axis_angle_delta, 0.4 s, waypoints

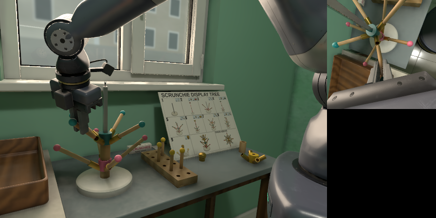R 606 136 209, 22 -31 -93, -98 -7 -21, 11. Camera 178 499 357, 47 -87 -17, -87 -48 5

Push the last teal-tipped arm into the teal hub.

position: 0.1 -0.1 -0.2; rotation: -0.62 -0.77 -0.16 0.2; gripper: 0.0
